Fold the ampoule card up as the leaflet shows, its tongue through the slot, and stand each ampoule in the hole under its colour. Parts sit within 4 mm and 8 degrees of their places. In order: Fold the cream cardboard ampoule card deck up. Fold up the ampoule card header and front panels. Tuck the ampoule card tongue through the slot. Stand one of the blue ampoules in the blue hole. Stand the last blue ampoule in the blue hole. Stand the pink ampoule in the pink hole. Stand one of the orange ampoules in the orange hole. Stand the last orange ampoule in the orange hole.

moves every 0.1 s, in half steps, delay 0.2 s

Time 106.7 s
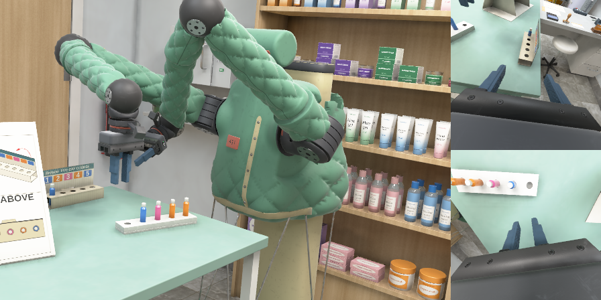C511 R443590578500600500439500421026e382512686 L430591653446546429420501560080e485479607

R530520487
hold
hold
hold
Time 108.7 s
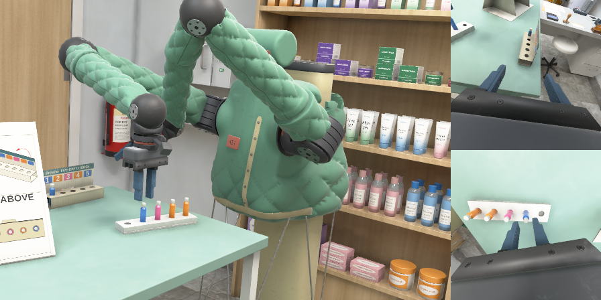C511 R456596572500600499439500421028e388514675 L430591653446546429420501561080e485479607

R503532500
R504518501
R504508501
R503502500
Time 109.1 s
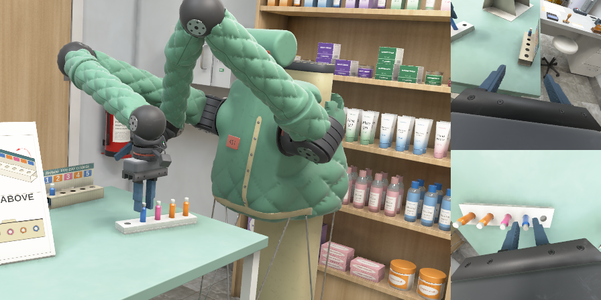C511 R457604572500600500439500421028e387518673 L430591653446546429420501561080e485479607

hold
R503498500500500500482
hold
hold
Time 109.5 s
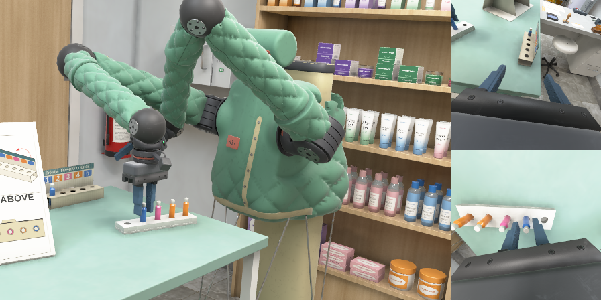C511 R457605572500600499439500421028e387519672 L430591653446545429420501561080e485479607

hold
hold
R503498500500498500496
hold
hold
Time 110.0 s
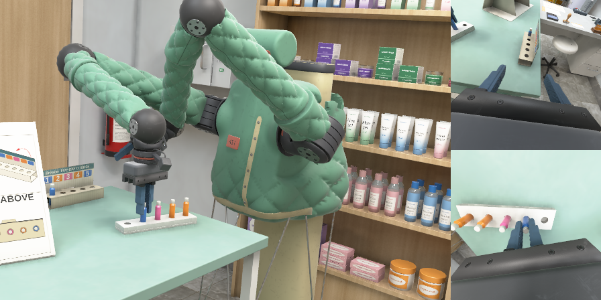C511 R457605572500600499439500421014e387519673 L430591653446545429420501561080e485479607

hold
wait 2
R503474500
R501450501
R494430511e499472518
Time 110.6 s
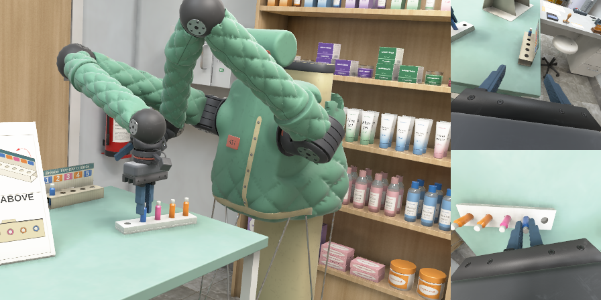C511 R457605572501600500440500420014e387519672 L430591653446546429420501561080e485479607

R483428525e492468534
R458438554
R436462581
R421480599
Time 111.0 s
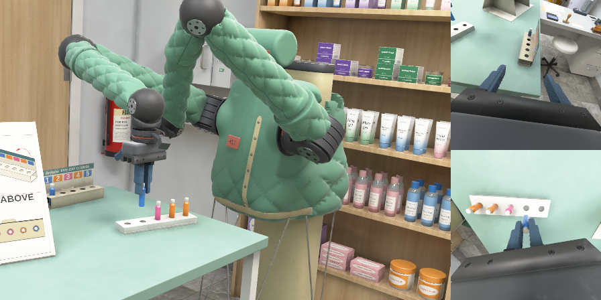C511 R454592576500600499440499420014e387512677 L430591653446545429420501561080e485478607

R419490606e444510613
R419496606e451510617
R418498607e453514623
R417506609e456526626
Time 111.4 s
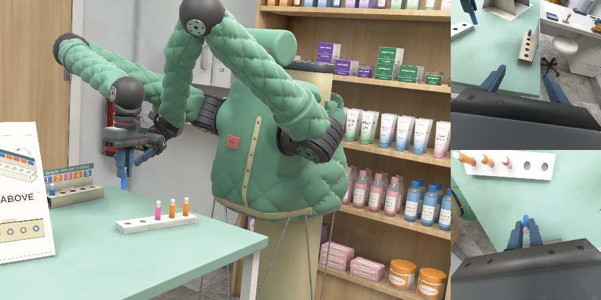C511 R438588596501600499440499420014e376511699 L429591653446546429420501561080e485479607

R418510605e463532622
R424520599e469538616
R431528589e476542603
R452536562e482538572
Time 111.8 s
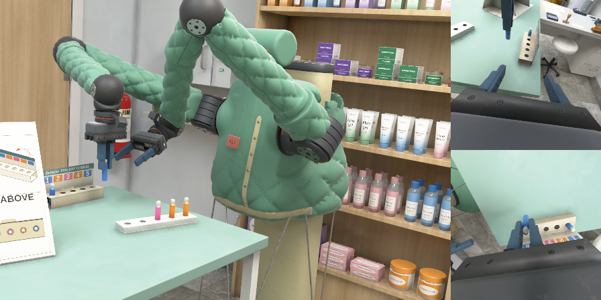C511 R420590618501600499440499420014e367514727 L430591653446545429420501561080e485478607

R475538537
R492524514
hold
hold
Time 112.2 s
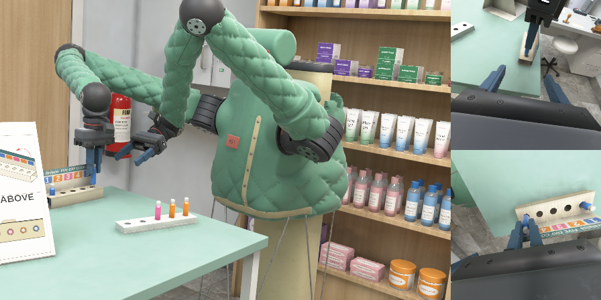C511 R411598630501600499440500420014e363521743 L430591653446545429420501560080e486478607

hold
hold
hold
hold
hold
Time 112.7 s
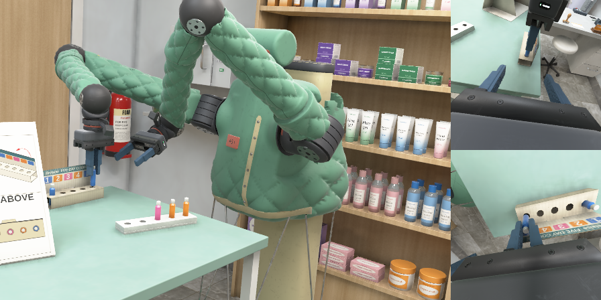C511 R411598630500600499440500420014e363521744 L430591653446545429420501561080e485478607

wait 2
R501498499
hold
R501500496
R503504497
R503508500
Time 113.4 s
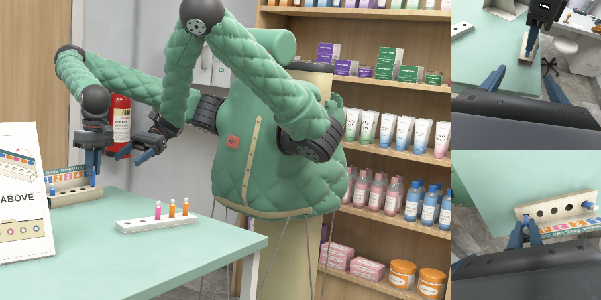C511 R411598630500600499440500420014e363521744 L430591653446545429420501561080e485478607

R501508501
R503496500
hold
hold
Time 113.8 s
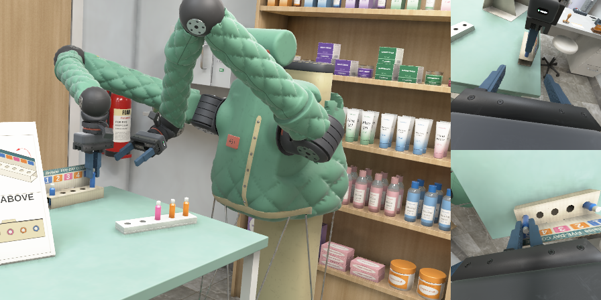C511 R411600629500600499440500420014e363522743 L430591653446545429420501561080e485478607

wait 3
R501494499
R500490497
R501490499
hold
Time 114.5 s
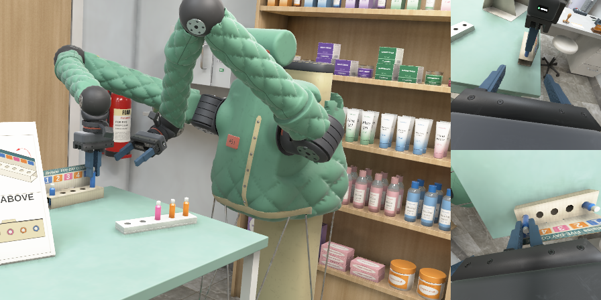C511 R411599629500600499440500420014e363522743 L430591653446546429420501561080e485478607

R503496500
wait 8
R503496503
hold
hold
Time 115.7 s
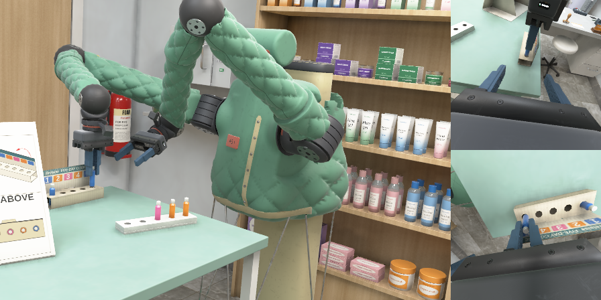C511 R410598629500600499440500420014e363522743 L430591653446545429420501561080e485478607

R504500501
R503506500
R503508500
R503508500
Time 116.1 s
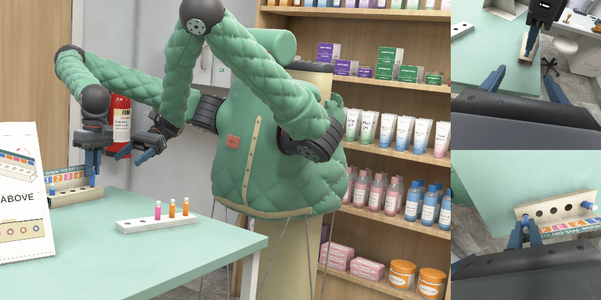C511 R411598629500600499440500420014e363522744 L430591653446545429420501561080e485478607

R503510500
R503510500
R504510501
R504508501
